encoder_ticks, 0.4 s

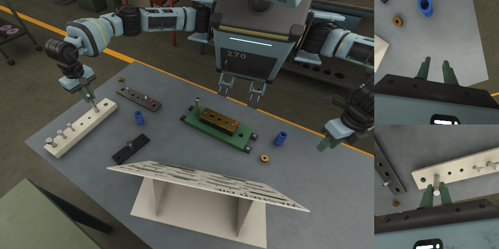R joints 134 51 -107 48 -80 93 -82, 599 -545 112, 0 0 -100, 98 -21 0, 18. L joints 135 58 -95 100 -80 96 -100, 512 332 132, 1 0 -100, -61 79 -1, 31. Torso joints 377. Base. Camera 961 49 650, -56 -25 -79, -38 93 -2
3576,2627,834,2591,1139,3104,1112,18,3580,2703,969,3185,1133,3143,910,31,377,0,0,2048

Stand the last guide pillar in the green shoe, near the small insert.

3584,2625,835,2587,1138,3113,1111,0,3580,2704,969,3186,1133,3143,910,31,377,0,0,2048
